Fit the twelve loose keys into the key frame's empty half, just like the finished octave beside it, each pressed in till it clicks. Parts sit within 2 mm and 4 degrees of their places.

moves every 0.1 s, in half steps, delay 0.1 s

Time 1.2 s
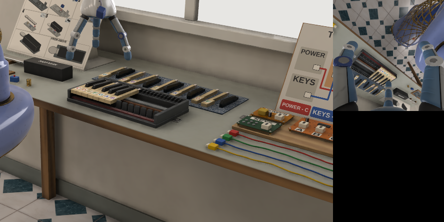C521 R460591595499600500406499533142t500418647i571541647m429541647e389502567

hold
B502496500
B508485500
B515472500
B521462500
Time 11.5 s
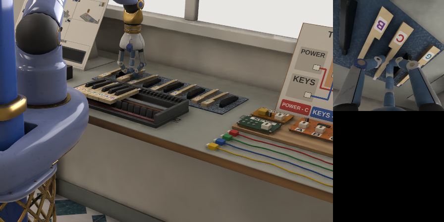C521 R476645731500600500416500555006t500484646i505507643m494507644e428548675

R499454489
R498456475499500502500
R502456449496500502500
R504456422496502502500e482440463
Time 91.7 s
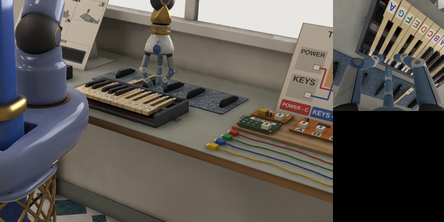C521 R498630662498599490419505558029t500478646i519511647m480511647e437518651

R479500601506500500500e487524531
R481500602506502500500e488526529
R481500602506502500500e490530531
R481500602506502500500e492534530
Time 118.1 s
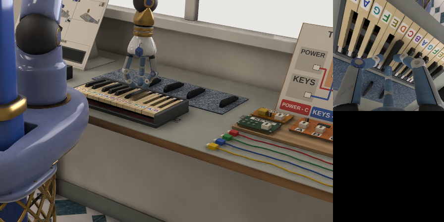C521 R485632661497600492417501556028t500478647i519511647m481511647e432513645

R489498501i506503500
R487500502502500501500m497502500
R489502504
R490504502
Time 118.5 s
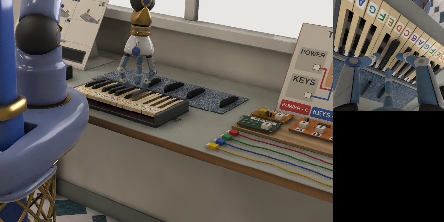C521 R483632661496600493417501556044t500470647i526515647m474515647e431513644

R493506502
R497510500
R498514499
R498514499e501508511
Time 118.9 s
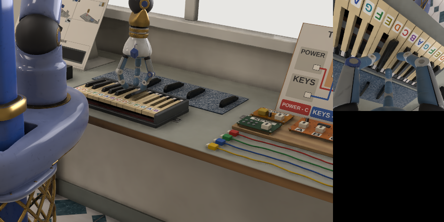C521 R482634661496600493417501556044t500470647i526515647m474515647e430513645

R500514500e501508511
R500514500e503506508
R500510500e503504505
R500506500e502502504
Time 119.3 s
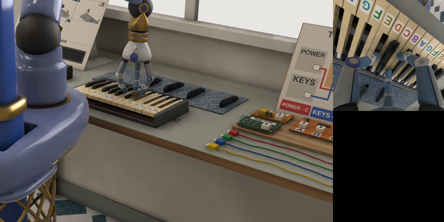C521 R481637661496600493417501556044t500470647i526515647m474515647e431515647

Re502500501
hold
hold
Rt500506500i495497500m504497500
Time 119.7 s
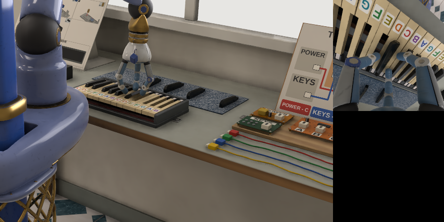C521 R481637661496600493417501556044t500470647i526515647m474515647e431515648

Rt500512500i490495500m509494500
Rt500513500i489494500m510494500
Rt500502499
Rt500504497i498499498m502499498
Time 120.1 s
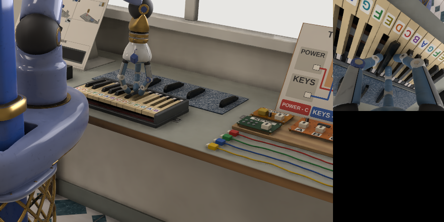C521 R482637661496600493417501556028t500477648i518511647m481511647e432515648

Rt500507496i496497496m504498496
Rt500507497
Rt500509498i495497498m505496498
Rt500508498
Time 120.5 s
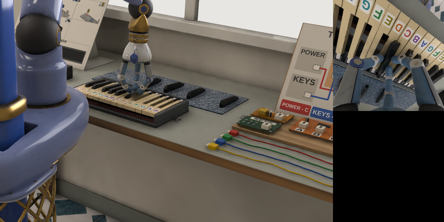C521 R481637661496600493417501556022t500478646i513508644m484511645e431515648

Ri497498499
Rt500508497
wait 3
Rt500507497i499498499m503496498
R500500500t500504498i502500500m500498499
R501500498t500500499i507503502m496500500
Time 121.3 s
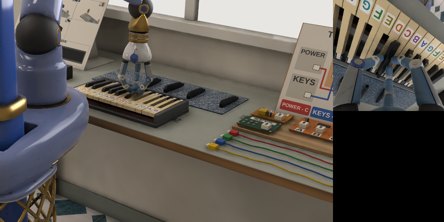C521 R482637661496600493417501556020t500478647i512508644m485510646e431515648

Rt500498500i508504503m495501501
R501498498i508504502m494501501
R501496498i504502501m495501501
R500490500
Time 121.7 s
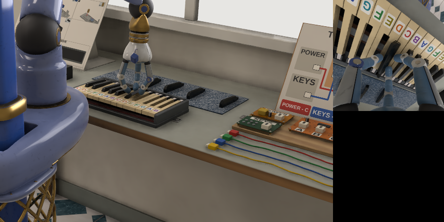C521 R482637661496600493417501556030t500477646i520512646m480512646e432515647

R500486500502500501500m500500501
R501484498505500504500m501500500
R505482497506502511500
R507486492513502519500
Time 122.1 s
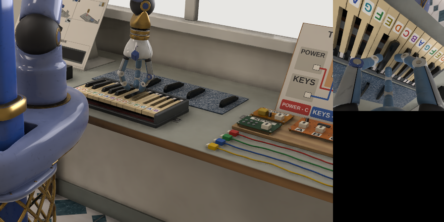C521 R482634661494600495417497556031t500477647i520512646m479512647e432513645

R509492489518502526500
R510496488519502530500
R512500486521502531500e564516497
R512504486522504532500
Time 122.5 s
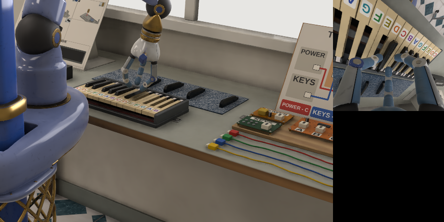C521 R483632659474596508421474556031t500477647i520512646m480512646e442513641

R512504486521504531500
R509504487519502527500
R506504490517502523500
R504502495510502513500
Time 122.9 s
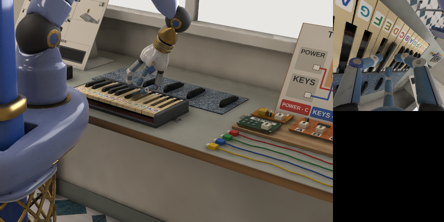C521 R484633657455586523430450552031t500477647i520512646m480512646e456518641

hold
hold
hold
R501500498
hold
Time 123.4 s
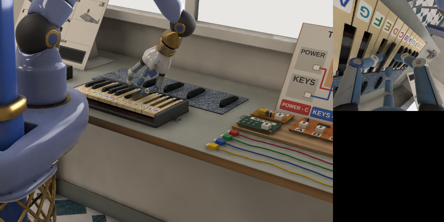C521 R485633657452584525433446551031t500477647i520512646m480512646e460520640

Rt500503500i498499500m502499500
R497500497t500502499i497498499m503498499
R494500492500498500500t500505498i493496497m507496497
R492500491t500501500i500499500m500499500
R492502491t500503499i498498499m502498499
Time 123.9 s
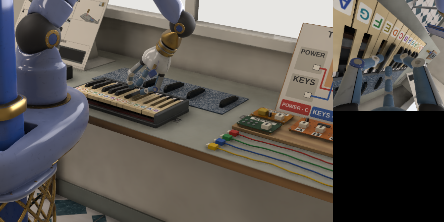C521 R484633656452584525432446550024t500479646i517510645m483510645e460520640

R492502491t500499501i502501502m498501502
R494502492t500501500i499500500m501500500
R494502492t500498501i502501501m498501501
R492504493t500499501i500500501m499501501
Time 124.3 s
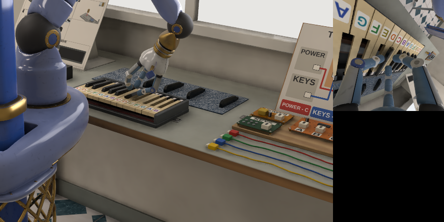C521 R482634654452584525432446550023t500480646i517510646m483510646e460519639

R493506496
R494506500
R495506503
hold
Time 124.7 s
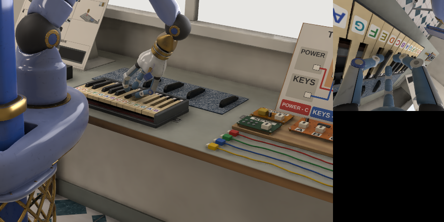C521 R481635653452584525432446550025t500479647i518510647m482511647e460519639

R499502502
hold
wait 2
Rt500505500i495497500m505497500
hold
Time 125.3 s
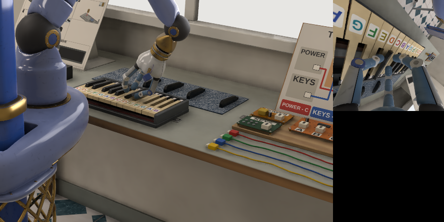C521 R480635653452584525432446550025t500480647i517510647m482510647e460519640

Rt500505500i495497500m505497500
Rt500501500i494497500m505497500
Rt500499500i495497500m505497500
Ri494497499m505497499
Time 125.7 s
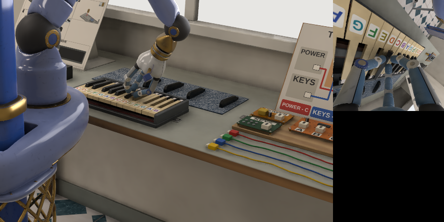C521 R481635653452584525432446550012t500484647i511506647m488507647e460519640

Ri494497499m506497499
Ri495497500m505497500
Rm505497500
Rt500504498i496498497m503498497
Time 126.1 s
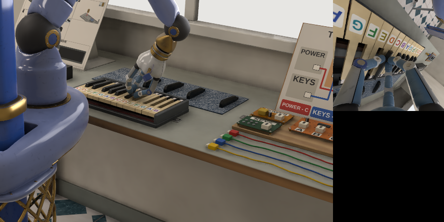C521 R480635653452584525432446550006t500483647i506503648m493504648e460519640

Rt500509497i490495494m509495494
Rt500510496i489495493m510495493
Ri489495494m511495494
Rt500508496i488494492m512494493
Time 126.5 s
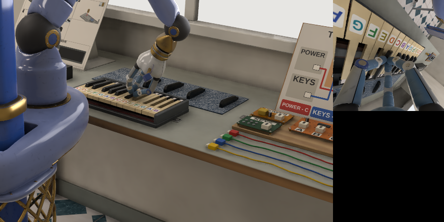C521 R481635653452584525432446550001t500487646i505502647m493503646e460519640

Rt500509496i487494492m513494492
hold
hold
hold
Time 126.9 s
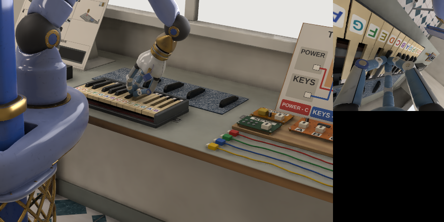C521 R481635653452584525432446550001t500487646i505502646m494503646e460519639

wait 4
R500498500t500507496i490495493m510495493
R501494498t500498499i501502498m499501498
R503488500498500496500t500489500i514509500m487508500
R503484500496500489500t500486502i518512501m483511501
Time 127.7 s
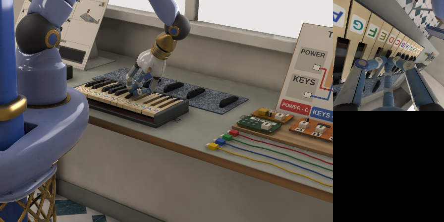C521 R481634653452584525432446550003t500487645i506502645m492503645e459519639

R500486506492500482500e456476499
R498492511487498475500t500495501
R496496520484498470500t500498500
R495498522482498466500
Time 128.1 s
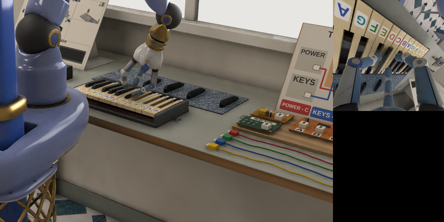C521 R481633655465592518425461553037t500474647i522513647m477513647e451514638

R496502523482498466500
R496504523483498467500
R496506520485500471500
R496506517487500475500
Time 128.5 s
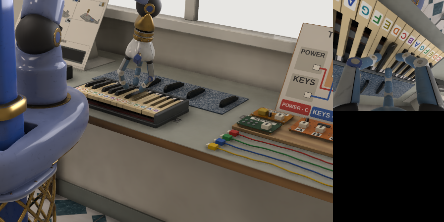C521 R481633659489599505418488555038t500473647i523514647m476513647e438510639

R498504511490500484500
hold
R500500500500500497500
hold
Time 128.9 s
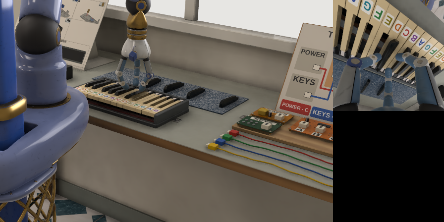C521 R481634661499600499417499556038t500473647i523514647m476513647e431511641

hold
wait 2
R501504498498500499500
R503508497
R503510497498500499500
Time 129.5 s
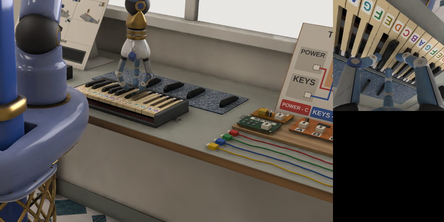C521 R481634661500600499417500556038t500473647i523514647m476513647e431511641

R503510497
R501512498
R501512498
R501508498
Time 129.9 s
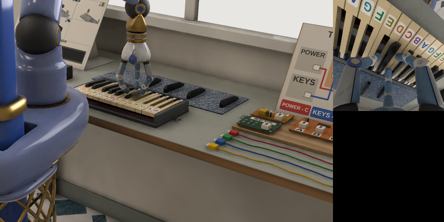C521 R482637660500600498417501556038t500473647i523514647m476513647e432512643

R503504500e498506509
R503504500
R503502500
R500500500
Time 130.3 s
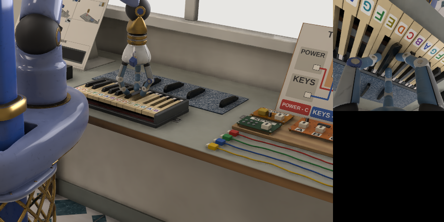C521 R482638660500600498417501556038t500473647i523514647m477513646e432513645

Ri500499500
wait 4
R500502500
R501502498
hold
R504500498
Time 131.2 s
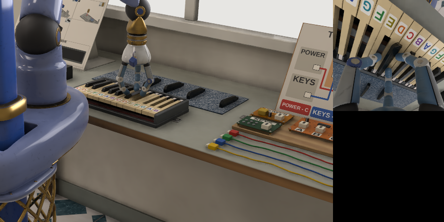C521 R482638660500600499417501556038t500473647i523514647m476514646e432513644

hold
R503500497
R503500497
hold
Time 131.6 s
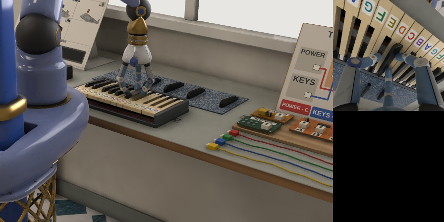C521 R483638660500600499417501556038t500473647i523514647m476514646e433513644

R504500498
Rm501499500
hold
R501500498
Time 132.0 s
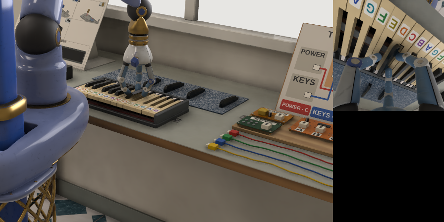C521 R483638659500600499417501556039t500473647i523514647m476514647e433513644

hold
Rm500499500
hold
Rt500503501
